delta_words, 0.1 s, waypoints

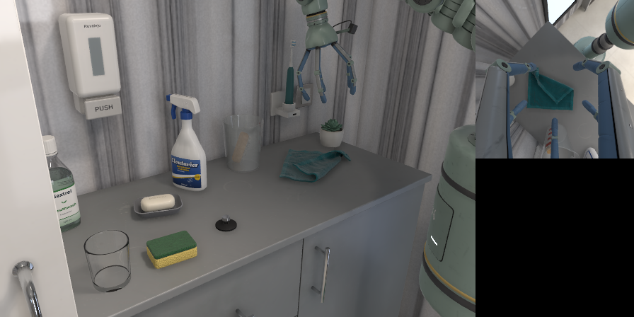R 275 281 1171, 26 96 -6, -87 21 -44, 128, tips 0 -70 192, 67 -22 192, 41 57 192, -41 56 192, -67 -22 191. Camera 535, 0 39 92, 100 0 0

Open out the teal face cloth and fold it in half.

R left 5 down 10 tipaway 0 close 6t500506500i495502500m497496500r503496500l505502500
